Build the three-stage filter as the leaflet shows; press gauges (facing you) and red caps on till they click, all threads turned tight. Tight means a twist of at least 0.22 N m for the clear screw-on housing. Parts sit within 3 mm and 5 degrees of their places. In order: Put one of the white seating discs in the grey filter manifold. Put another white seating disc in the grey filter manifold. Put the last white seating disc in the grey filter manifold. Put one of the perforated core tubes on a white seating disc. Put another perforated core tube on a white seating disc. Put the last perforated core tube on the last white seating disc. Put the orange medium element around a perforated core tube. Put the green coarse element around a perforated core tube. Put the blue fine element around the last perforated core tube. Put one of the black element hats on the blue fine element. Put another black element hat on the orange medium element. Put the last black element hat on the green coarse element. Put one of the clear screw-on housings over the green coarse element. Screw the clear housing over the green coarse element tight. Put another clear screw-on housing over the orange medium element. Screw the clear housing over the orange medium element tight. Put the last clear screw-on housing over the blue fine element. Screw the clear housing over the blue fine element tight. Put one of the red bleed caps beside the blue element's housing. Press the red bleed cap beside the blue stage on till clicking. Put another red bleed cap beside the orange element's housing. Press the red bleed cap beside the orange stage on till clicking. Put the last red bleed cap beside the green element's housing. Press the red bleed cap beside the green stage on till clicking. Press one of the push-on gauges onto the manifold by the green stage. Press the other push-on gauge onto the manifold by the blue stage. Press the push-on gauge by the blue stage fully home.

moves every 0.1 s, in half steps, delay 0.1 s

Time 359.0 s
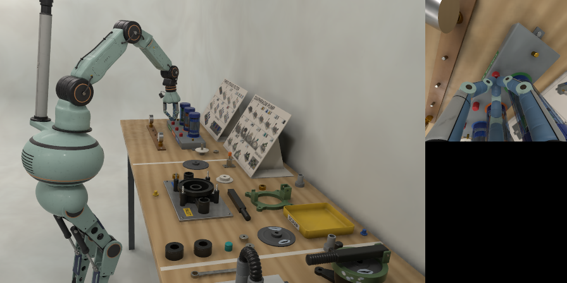C518 R454645799509600502596491527000t500493647i507504647m494504647e404531744

R500514500t500505498i495497497
R500516500m507496497
R500522500
R500522500t500508496i492496496m510495495
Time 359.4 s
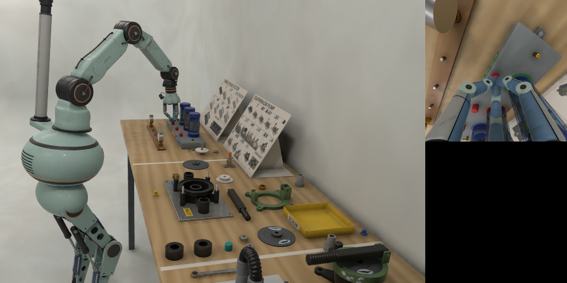C518 R454646799510600502596490527000t500492647i507503647m494503647e404532744

hold
hold
R500508500t500506497i494497496m508496496
R500494500t500499498i500500498m500500498
R499484502t500491500i507504500m492504500
